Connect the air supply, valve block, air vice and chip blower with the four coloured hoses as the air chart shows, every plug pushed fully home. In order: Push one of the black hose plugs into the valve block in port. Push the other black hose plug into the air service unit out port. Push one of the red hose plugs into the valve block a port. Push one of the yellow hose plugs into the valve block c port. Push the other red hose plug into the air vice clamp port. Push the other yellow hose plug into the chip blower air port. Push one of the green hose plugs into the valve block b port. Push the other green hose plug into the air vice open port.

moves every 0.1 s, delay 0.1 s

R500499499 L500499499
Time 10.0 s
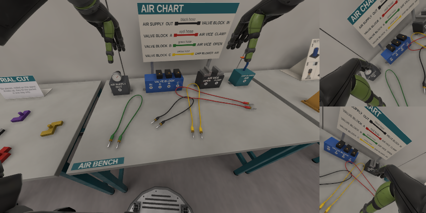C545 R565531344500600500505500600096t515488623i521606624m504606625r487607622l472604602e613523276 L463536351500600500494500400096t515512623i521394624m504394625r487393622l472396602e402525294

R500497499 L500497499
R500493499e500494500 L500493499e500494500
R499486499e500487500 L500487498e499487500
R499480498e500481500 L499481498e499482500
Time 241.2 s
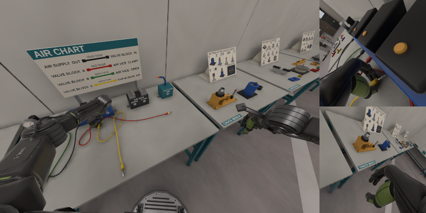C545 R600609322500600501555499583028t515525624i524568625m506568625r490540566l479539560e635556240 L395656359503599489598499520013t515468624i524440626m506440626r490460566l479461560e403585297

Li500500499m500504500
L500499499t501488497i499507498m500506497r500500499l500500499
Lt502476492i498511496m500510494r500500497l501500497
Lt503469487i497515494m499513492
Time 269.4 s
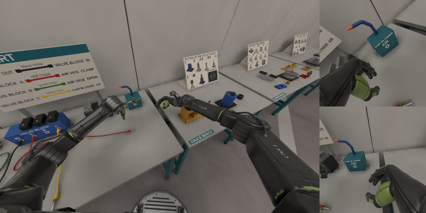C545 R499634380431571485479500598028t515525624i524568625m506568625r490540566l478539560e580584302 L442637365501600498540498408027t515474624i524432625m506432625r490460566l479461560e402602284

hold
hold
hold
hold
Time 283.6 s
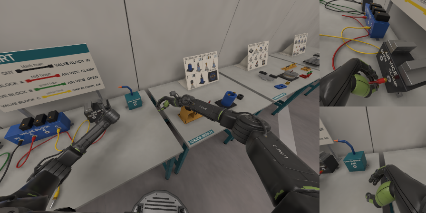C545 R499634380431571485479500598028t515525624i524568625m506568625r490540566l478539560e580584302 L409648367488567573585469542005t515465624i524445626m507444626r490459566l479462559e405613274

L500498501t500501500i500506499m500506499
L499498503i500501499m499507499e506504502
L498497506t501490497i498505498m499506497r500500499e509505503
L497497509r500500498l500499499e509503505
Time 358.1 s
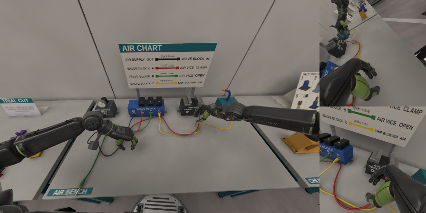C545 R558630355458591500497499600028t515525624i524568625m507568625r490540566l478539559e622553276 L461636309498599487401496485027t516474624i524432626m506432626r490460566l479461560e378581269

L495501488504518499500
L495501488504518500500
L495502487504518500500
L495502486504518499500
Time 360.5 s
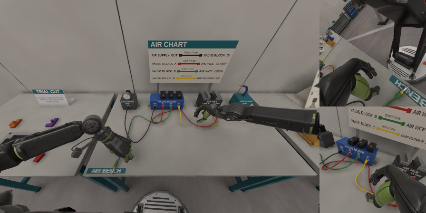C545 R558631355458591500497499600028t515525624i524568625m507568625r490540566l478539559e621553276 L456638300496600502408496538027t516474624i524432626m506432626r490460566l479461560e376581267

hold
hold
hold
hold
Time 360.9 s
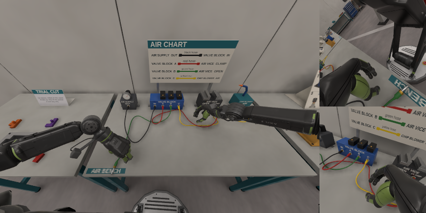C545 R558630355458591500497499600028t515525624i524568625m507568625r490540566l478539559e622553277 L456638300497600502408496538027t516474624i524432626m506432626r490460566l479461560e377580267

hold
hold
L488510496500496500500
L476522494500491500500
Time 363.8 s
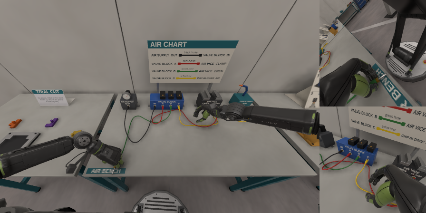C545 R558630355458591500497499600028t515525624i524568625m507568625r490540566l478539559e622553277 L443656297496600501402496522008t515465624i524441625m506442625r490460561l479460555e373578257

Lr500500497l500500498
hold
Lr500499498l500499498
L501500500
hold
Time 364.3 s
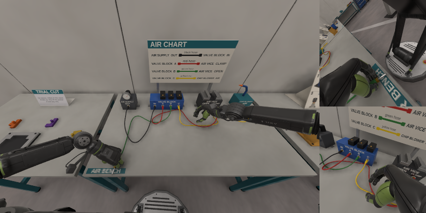C545 R558630355458591500497499600028t515525624i524568625m507568625r490540566l478539559e622553277 L443656297496600501402496522008t514465624i523441625m506442625r490459558l479459552e373578257

Lr499499499l500499499
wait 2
L500495499499500500500r500499499
L500489500497500501500
L501482501492499502500
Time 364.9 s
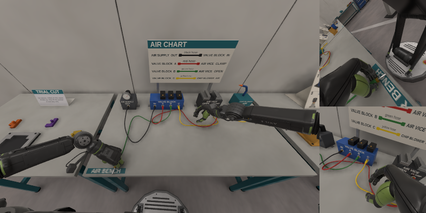C545 R558630355458591500497499600028t515525624i524568625m507568625r490540566l478539559e622553277 L443655297496600500403496522008t515465624i523441625m506442625r490458557l478458551e373578257

L504478501486498503500
L509479501485495503500
L515483499487491503500
L521487496490487502500
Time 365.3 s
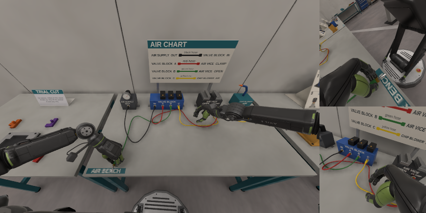C545 R558630355458591500497499600028t515525624i524568625m507568625r490540566l478539559e622553276 L446647297493598480402496517008t514465624i523441625m506442625r490458556l478458551e376580263

L527489495492484501500
L530491496493483501500
L529492498494483501500
L525494500496482501500
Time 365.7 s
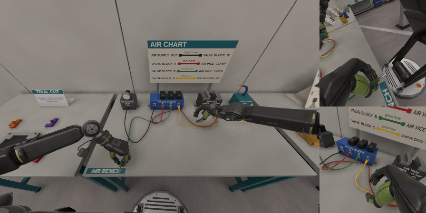C545 R558630355458591500497499600028t515525624i524568625m507568625r490540566l478539559e622553276 L458642295497594467400495494008t514465624i523441625m506442625r490458556l478458551e378583266

L518496501498481502500e501498503
L516496500498481502500
L516496501499482502500
L517496501499482502500
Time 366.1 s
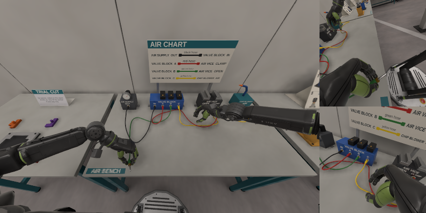C545 R558630355458591500497499600028t515525624i524568625m507568625r490540566l478539559e622553276 L467641295505593463406491466008t514465624i523441625m506442625r490458556l478458551e378583267

L517496501498481501500
L518497501498481501500
L518497502498482502500
L518496502499482502500
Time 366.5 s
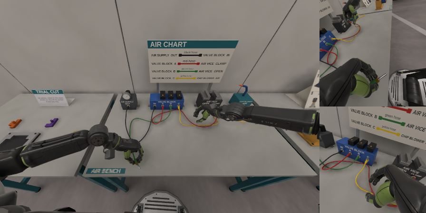C545 R558630355458591500497499600028t515525624i524568625m507568625r490540566l478539559e622553276 L475639296513592463419488442008t514465624i523441625m506442625r490458556l478458551e381587269

L518496502499481502500
L518496502498481502500
L517497501498483502500
L511498500499489501500
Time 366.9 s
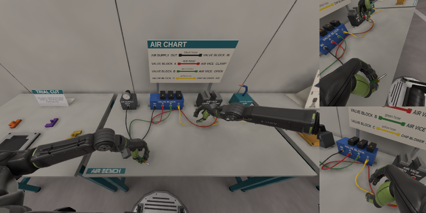C545 R558630355458591500497499600028t515525624i524568625m507568625r490540566l478539559e622553276 L483638298520591465439484422008t514465624i523441625m506442625r490458556l478458551e386594272

hold
hold
hold
hold
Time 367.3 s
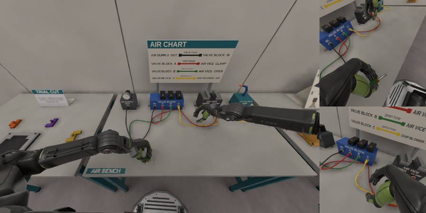C545 R558630355458591500497499600028t515525624i524568625m507568625r490540566l478539559e622553276 L485638298522591466444483419008t514465624i523441625m506442625r490458556l478458551e387595273

hold
L499499499
L499499498
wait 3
B500498500
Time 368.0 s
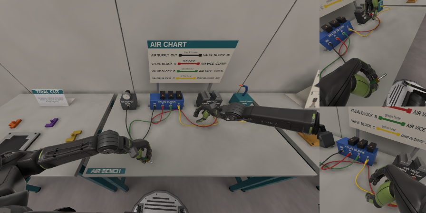C545 R558630355458591500497499600028t515525624i524568625m507568625r490540566l478539559e622553276 L485638298522591466444483419008t514465624i523441625m506442625r490458556l478458551e386594273

B502493500
B504485500
B506477499
B508469499
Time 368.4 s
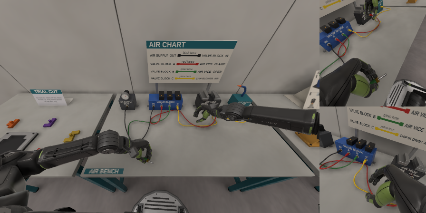C545 R559630355459591500497499600028t515525624i524568625m507568625r490540566l478539559e623553277 L486638298522591466444483419008t514465624i523441625m506442625r490458556l478458551e388595273

B509462499
B511456499
L501499499 B512451499
B513446499
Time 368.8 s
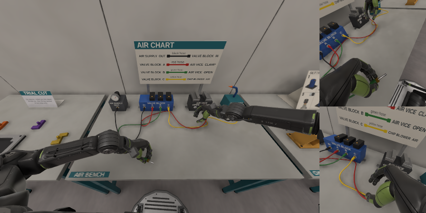C545 R559630355458591500497499600028t515525624i524568625m507568625r490540566l478539559e622553277 L485638298522591466444483419008t514465624i523441625m506442625r490458556l478458551e387595273

Lt502473489i498512496r500499499 B514442499
B515440499
B515438499
B515438499
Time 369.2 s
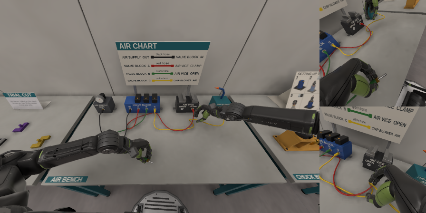C545 R558630355458591500497499600028t515525624i524568625m507568625r490540566l478539559e622553276 L485638298522591466444483419008t514465624i523441625m506442625r490457556l478458551e387594273

B515439498
B515440498
B515441499
B514446499
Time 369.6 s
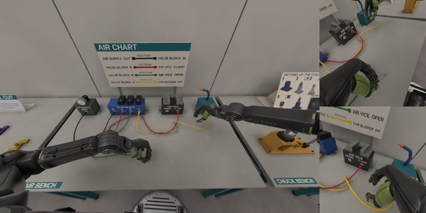C545 R558630355458591500497499600028t515525624i524568625m507568625r490540566l478539559e622553276 L485638298522591466444483419008t514465624i523441625m506442625r490457556l478458551e386594273

B512451499
B511455499
B509461499
B508468499
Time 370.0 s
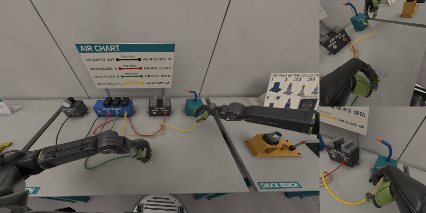C545 R558630354458591500497499600028t515525624i524568625m507568625r490540566l478539559e621553276 L484638297522591466444483419008t514465624i523441625m506442625r490457556l478458551e385594272

B506475500
B504484500
B502492500
hold
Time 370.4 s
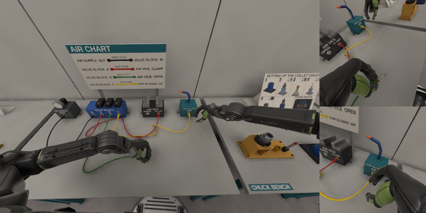C545 R557630354458591500497499600028t515525624i524568625m507568625r490540566l478539559e620553276 L484638298522591466444483419008t514465624i523441625m506442625r490457556l478458551e385594272

hold
hold
hold
hold
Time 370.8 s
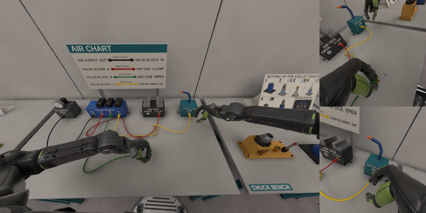C545 R558630355458591500497499600028t515525624i524568625m507568625r490540566l478539559e622553277 L485638298522591466444483419008t514465624i523441625m506442625r490457556l478458551e387595273

R500499499 L499498504499492500500
L497498509498484500500
L496498511498482499500
L496497511498482499500
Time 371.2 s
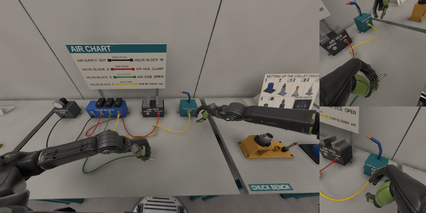C545 R558630355458591500497499600028t515525624i524568625m507568625r490540566l478539559e622553276 L484638301529590468460481410008t514465624i523441625m506442625r490457556l478458551e387596271

L496497511498482500500
L497498511498482500500
L497498511498481500500
L497498510498482500500
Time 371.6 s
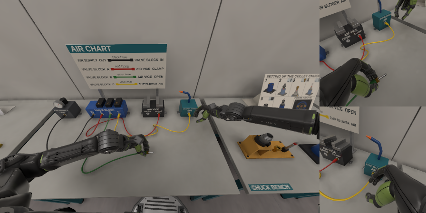C545 R558630355458591500497499600028t515525624i524568625m507568625r490540566l478539559e622553276 L483637307538589474487477403008t514465624i523441625m506442625r490457556l478458551e388599271

L497497510498482499500
L497497510498482500500
L497498510498482500500
L497499511498482500500
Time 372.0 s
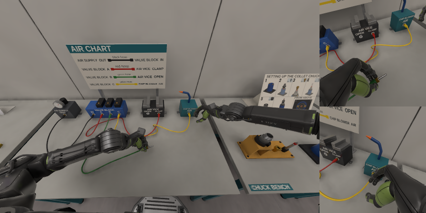C545 R558630355458591500497499600028t515525624i524568625m507568625r490540566l478539559e622553276 L482636312545588483514474404008t514465624i523441625m506442625r490457556l478458551e392602272

L498499510498482500500
L498499510498482499500e512507507
L498499510498482499500e512506508
L498500510497482500500
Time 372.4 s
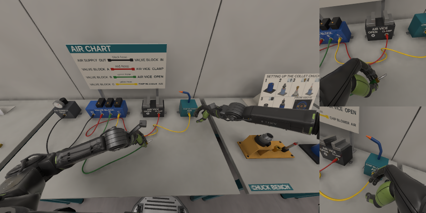C545 R558630355458591500497499600028t515525624i524568625m507568625r490540566l478539559e622553276 L481636317549587493539470413008t514465624i523441625m506442625r490457556l478458551e397606275

L498500511497482500500
L498501511497482500500
L498502513495483501500
L498502515492483502500
